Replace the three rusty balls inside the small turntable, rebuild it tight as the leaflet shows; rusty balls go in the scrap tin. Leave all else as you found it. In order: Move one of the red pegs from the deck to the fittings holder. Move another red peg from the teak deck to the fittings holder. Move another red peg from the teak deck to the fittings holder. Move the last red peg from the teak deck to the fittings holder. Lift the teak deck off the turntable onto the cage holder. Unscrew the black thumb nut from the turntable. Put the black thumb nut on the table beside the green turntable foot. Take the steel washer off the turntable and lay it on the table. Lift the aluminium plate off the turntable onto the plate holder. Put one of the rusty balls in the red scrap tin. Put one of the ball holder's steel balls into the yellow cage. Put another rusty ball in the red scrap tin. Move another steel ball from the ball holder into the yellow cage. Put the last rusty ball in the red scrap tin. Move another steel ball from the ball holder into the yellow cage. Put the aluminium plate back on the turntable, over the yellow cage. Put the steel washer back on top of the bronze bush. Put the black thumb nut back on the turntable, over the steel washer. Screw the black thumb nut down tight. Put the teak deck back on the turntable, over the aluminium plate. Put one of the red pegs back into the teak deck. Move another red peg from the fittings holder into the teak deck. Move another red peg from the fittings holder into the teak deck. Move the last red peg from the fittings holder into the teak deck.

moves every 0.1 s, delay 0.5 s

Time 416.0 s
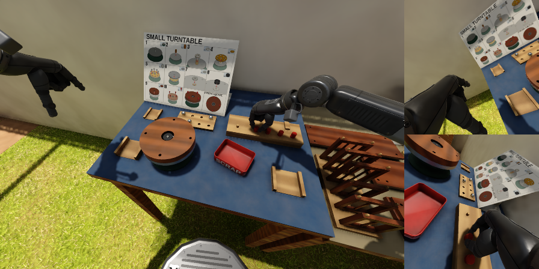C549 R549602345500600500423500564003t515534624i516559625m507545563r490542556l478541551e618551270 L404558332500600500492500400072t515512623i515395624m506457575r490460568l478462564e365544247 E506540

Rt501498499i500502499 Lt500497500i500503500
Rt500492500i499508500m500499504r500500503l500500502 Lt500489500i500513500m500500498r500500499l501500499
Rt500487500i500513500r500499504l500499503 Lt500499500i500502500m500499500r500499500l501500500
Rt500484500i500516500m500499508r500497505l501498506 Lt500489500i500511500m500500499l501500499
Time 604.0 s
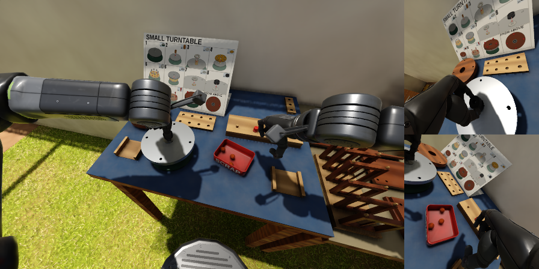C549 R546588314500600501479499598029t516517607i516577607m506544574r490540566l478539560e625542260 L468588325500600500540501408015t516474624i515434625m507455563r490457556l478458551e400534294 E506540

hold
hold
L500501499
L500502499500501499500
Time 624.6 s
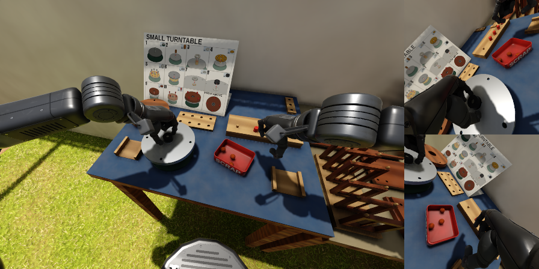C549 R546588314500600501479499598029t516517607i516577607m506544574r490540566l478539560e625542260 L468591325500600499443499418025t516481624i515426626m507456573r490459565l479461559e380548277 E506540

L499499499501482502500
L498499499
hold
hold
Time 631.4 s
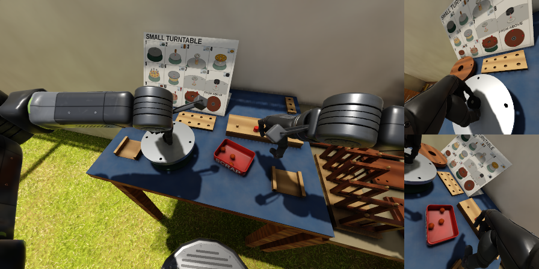C549 R546588314500600501479499598029t516517607i516577607m506544574r490540566l478539560e625542259 L469591325500600500540500408018t515476624i515429625m506457574r490459566l478461560e400544295 E506540

Lt503475491i504526491m500500497r500500497l501500497
Lt503467487i505534486
L500499499500508500500i505532486m500500497r500500497l501500497
L500499499500521500500t503468487i504533486m500500497r500500497l501500497
L499499499500537500500m500500497e468501477
L498499499500550499500i506532486m500500497r500500497l500500498
L498499499500557499500
L499499499500558499500m500500497r500499497l500499498e464503464
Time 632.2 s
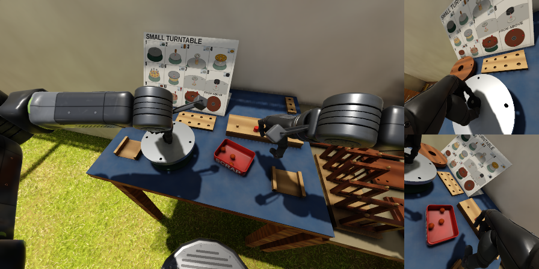C549 R546588314500600501479499598029t516517607i516577607m506544574r490540566l478539560e625542259 L469591324500600500540500408013t515472624i517433625m506457571r490459563l479461557e400544295 E506540

L499499500500556499500
L499499500500552499500
L499499500500549499500m500499498r499499499l500499499
L499499500500549499500
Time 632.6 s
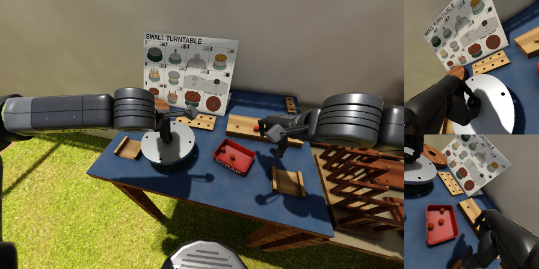C549 R546588314500600501479499598029t516517607i516577607m506544574r490540566l478539560e625542259 L469591325499600499500499400012t515472624i516433625m506456568r490460560l479461554e390544288 E506540

L499499501500549499500
L500498501500551499500m500499499r500499499l500499499e513517516
L500499500500555500500
L500499500499559500500
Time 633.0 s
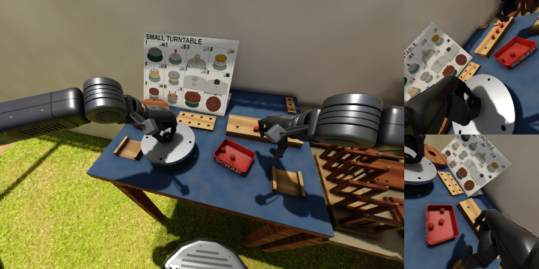C549 R546588314500600501479499598029t516517607i516577607m506544574r490540566l478539560e625542260 L469591325499600499434499425012t516472624i515433625m506457565r491459557l479460552e380546277 E506540

L500498500499563500500
L500498500499558500500
L500498499499539500500
L500498499t500468487i506533486
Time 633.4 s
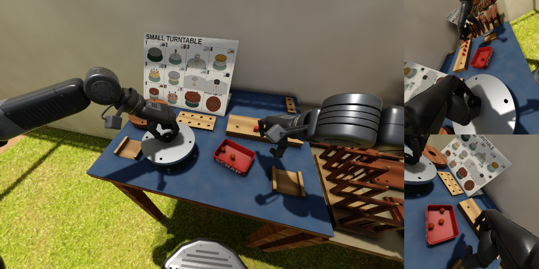C549 R546588314500600501479499598029t516517607i516577607m506544574r490540566l478539560e625542260 L469591325499600501402499480013t517472624i515433625m506455563r490458557l478459551e381549279 E506540

hold
hold
Lt500470488i505532487
L500498499500498500500t500485496i502516496
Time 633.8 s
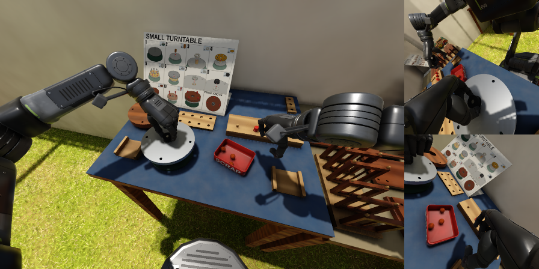C549 R546588314500600501479499598029t516517607i516577607m506544574r490540566l478539560e625542259 L469591325500600501411500546013t517472624i515433625m506455563r490457556l478458551e393554290 E506540

L500498499500496500500t501500500i499500500
L500498499500489500500t501501500i498499500e492497494
L500499499500479500500t501501500i499499500
L499499499500462500500t501501500i500499500
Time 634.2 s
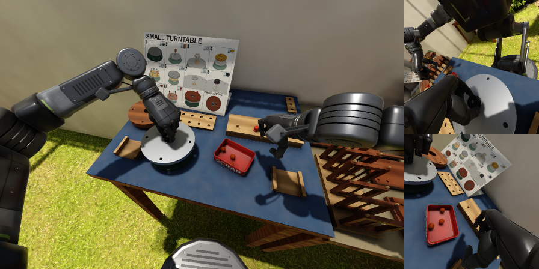C549 R546588314500600501479499598029t516517607i516577607m506544574r490540566l478539560e625542259 L469591325500600500424500566013t517472624i515433625m506455563r490457556l478458551e397554293 E506540

L499500499500448500500t501502500i500497500e466495471
L499499499500442500500t500507500i500494500m500501505r500502503l500501501
L500498498501442500500t499506500m500501506r500502506l501502505
L500499498501445500500t499504500i500499500m500500506r500502506l500501504
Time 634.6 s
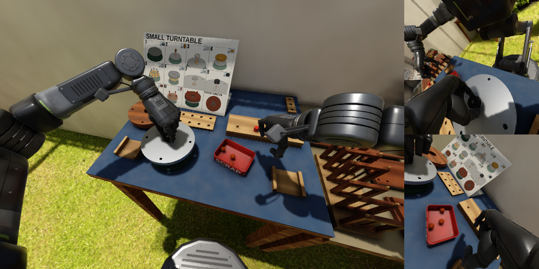C549 R546588314500600501479499598029t516517607i516577607m506544574r490540566l478539560e625542259 L469591325500600500421500561016t516474624i515431626m506455563r490457556l478458551e396554292 E506540

L501499498501448499500m500500506r500500503l500501503
L501499499500450499500t499500500m500501505r500500502l501502503
L501498498500450499500m500501504r500500502
L500499499500448500500r500500502l501501502
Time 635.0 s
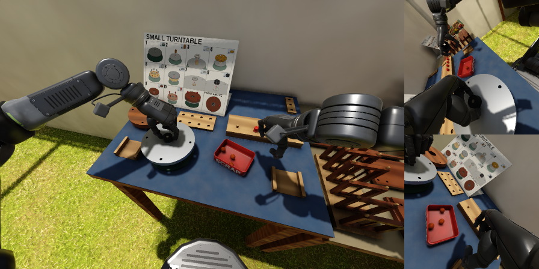C549 R546588314500600501479499598029t516517607i516577607m506544574r490540566l478539560e625542259 L469591325499600500400499507021t517477624i515427626m506455564r490458557l478458551e385552283 E506540

L501499499500446500500r500500502l500500501
L501499499500442500500r500500502l500500501
L502499499500439500500
L502499499500437501500l500499501e551489542
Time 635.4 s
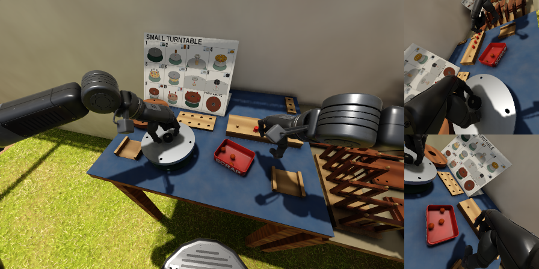C549 R546588314500600501479499598029t516517607i516577607m506544574r490540566l478539560e625542260 L469591325499600500419499442025t516481624i515426626m506456572r490460562l478461556e379550276 E506540

L501498499501448502500e546482534
L500498499501471502500l500499501
hold
hold
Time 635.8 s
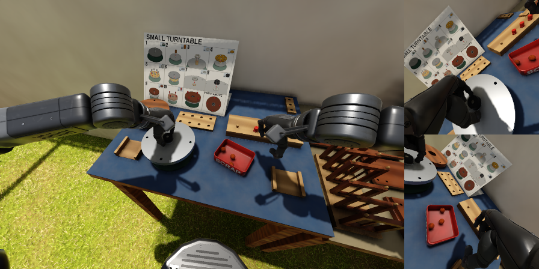C549 R546588314500600501479499598029t516517607i516577607m506544574r490540566l478539560e625542260 L469591325501600499475499403025t515481624i515426626m506457574r490460565l479462558e385549283 E506540

hold
hold
hold
Lt500495500i500506500
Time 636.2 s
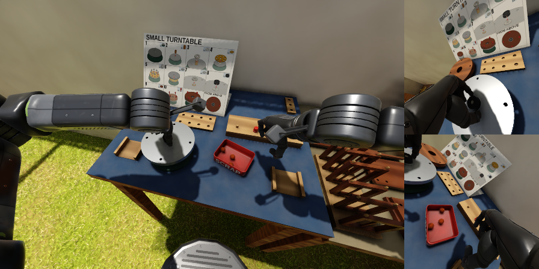C549 R546588314500600501479499598029t516517607i516577607m506544574r490540566l478539560e624542259 L469591325500600501539501408025t515481624i515426626m506457574r490460566l479461559e399544295 E506540

hold
L499499499500499500500i500506500
Lt500496500i500506500
Lt500496500i500501499
Lt500496500
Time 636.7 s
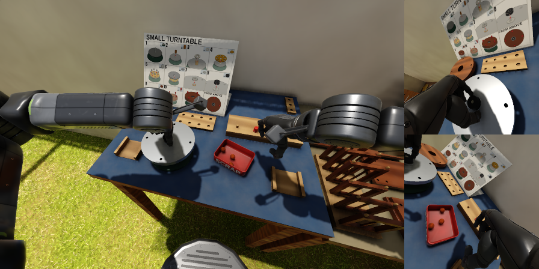C549 R546588314500600501479499598029t516517607i516577607m506544574r490540566l478539560e625542259 L469591325500600500540500408025t515481624i515426626m506457574r490460566l479461560e400544295 E506540

Lt500495499i501510498
Lt501482495i503524494m500500498r500500498l500500498
Lt503471489i506534487m500500497r500500497
Lt504467487i507536484m500500497r500500497l501500497
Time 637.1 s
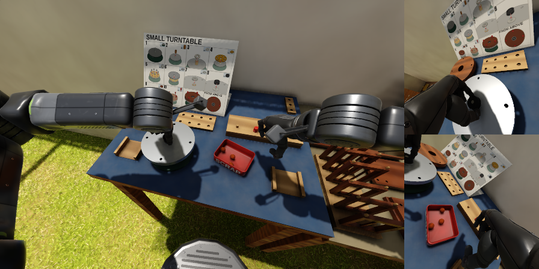C549 R546588314500600501479499598029t516517607i516577607m506544574r490540566l478539560e625542259 L469591325500600500540500409017t515476624i515431626m506457574r490460566l479461560e400544295 E506540

L500499498500508500500t504466486i507536484m500500497r500500497
L500499499500521500500t504467486m500500497r500500497l501499498
L499499499499537500500m500500497r500500497l500500498e467501477
L499499499499551500500m500500497r500500497l500500498
L499499499500557499500
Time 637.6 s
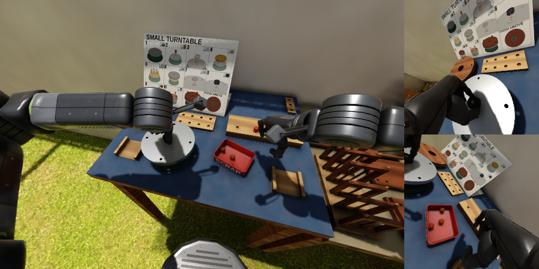C549 R546588314500600501479499598029t516517607i516577607m506544574r490540566l478539560e625542259 L469591325500600500540500409014t515473624i515433626m507457573r490460565l479461559e400544295 E506540

L499499499500558499500m500500497r500499497l500499498e463503464
L499499499500556499500
L499499500500552499500
L500499500500550499500t501468487m500499498r499499499l500499498
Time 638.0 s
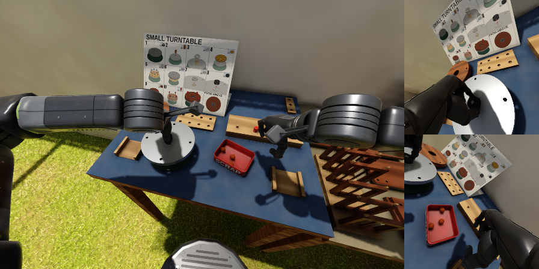C549 R546588314500600501479499598029t516517607i516577607m506544574r490540566l478539560e625542259 L469591325499600500518500402013t516472624i515433626m507456568r490460561l479460555e394545291 E506540

L499499500500549499500e499504499
L500499500500549499500
L500498500499550500500r500498499e513518516
L500499500499555500500
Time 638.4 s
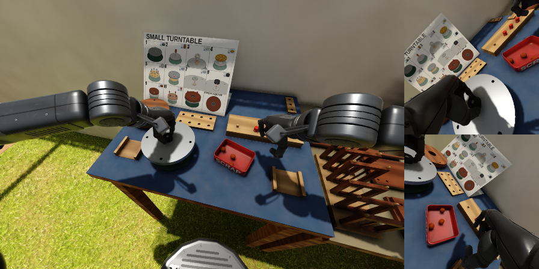C549 R546588314500600501479499598029t516517607i516577607m506544574r490540566l478539560e625542259 L469591325499600500447499415012t517472624i515433626m507456565r490459557l479460553e381545279 E506540

L499499500499560500500
L500498500499563500500
L500498499499559500500t500468486
L500498499499538500500
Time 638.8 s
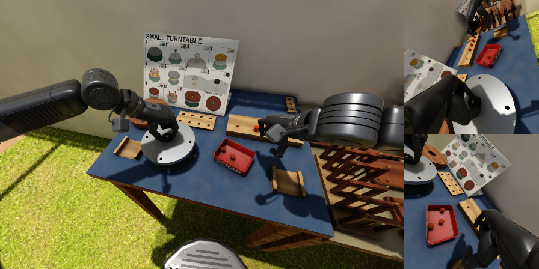C549 R546588314500600501479499598029t516517607i516577607m506544574r490540566l478539560e625542259 L469591325499600501407500463013t517472624i515433626m507455563r490458556l478459551e380547277 E506540

L499498499500517500500
L499498499
hold
Lt500469488i507535485
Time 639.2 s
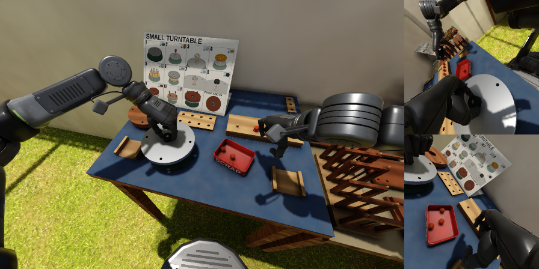C549 R546588314500600501479499598029t516517607i516577607m506544574r490540566l478539560e625542259 L469591325500600501407500537013t517472624i515433626m507455563r490457556l478459551e390554288 E506540

Lt500484496i503518495
L500498500500498501500t501500500i500499500e499496499
L500498500500491500500t500501500e494496496
L499498500500483500500t500501500i500499500
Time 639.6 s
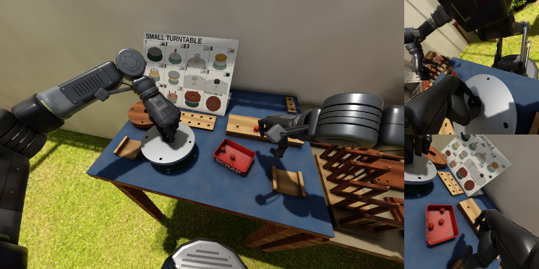C549 R546588314500600501479499598029t516517607i516577607m506544574r490540566l478539560e625542259 L469591325501600500424500566013t517472624i515433626m507455563r490457556l478459551e397555293 E506540

L499499499500469500500t500502500i500499500
L499499499500453501500t500503500i500498500
L499500498500443500500t499507499i500494499m500501505r500501502l501502502e465493468
L499499498500442499500t499505500i501495499m500501506r500502506l501502505
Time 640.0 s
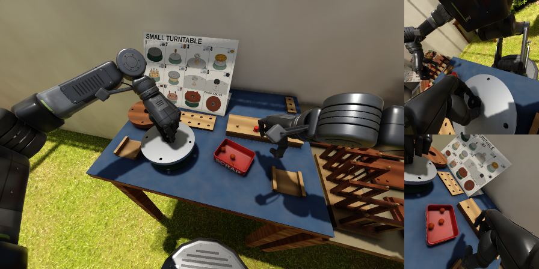C549 R546588314500600501479499598029t516517607i516577607m506544574r490540566l478539560e625542259 L469591325500600500423500564016t517474624i515431626m507455563r490457556l478459551e397555293 E506540

L500499498501444499500i500498500m500500506r500501504l500501504
L501499498501447499500t499500500m499500506r500503504l500501503
L501499498500450499500m499500505r500502504l500500502
L501499498500450500500
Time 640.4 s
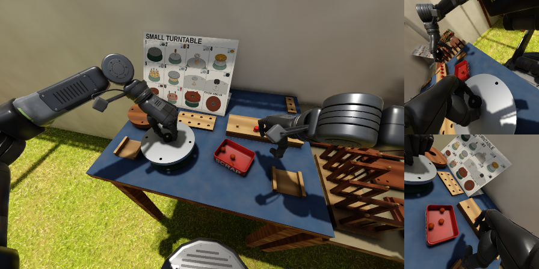C549 R546588314500600500479499598029t516517607i516577607m506544574r490540566l478539560e625542259 L469591325499600500403499523020t517477624i515429626m507455563r490457556l478459551e390554287 E506540

L501498499500449500500m500500502l500500502
L501498499500447500500r500500502
L501498499500444500500r500499502l500500502
L501499499500441500500l501500502
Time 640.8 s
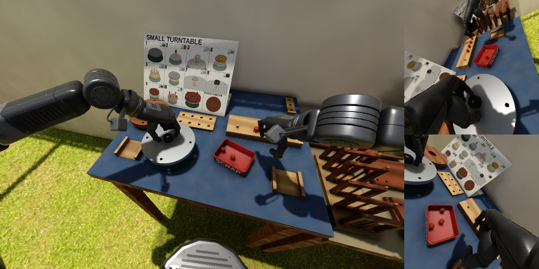C549 R546588314500600501479499598029t516517607i516577607m506544574r490540566l478539560e625542260 L469591325499600500411499454025t515481624i515425626m506456571r490460562l478461556e380551277 E506540

L501499499500438501500e548495542
L501499499500441501500e549483538
L501499499501461502500
L500498499501482502500
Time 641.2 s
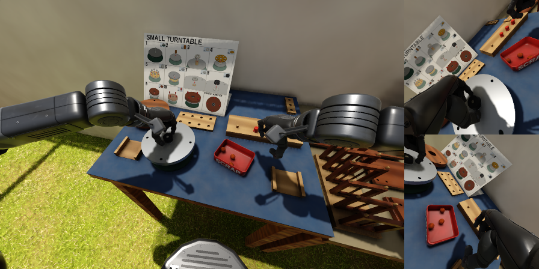C549 R546588315500600501479499598029t516517607i516577607m506544574r490540566l478539560e625542260 L469591325500600499459499409024t515480624i515425626m506457574r490461565l478461558e381549279 E506540

hold
hold
hold
hold
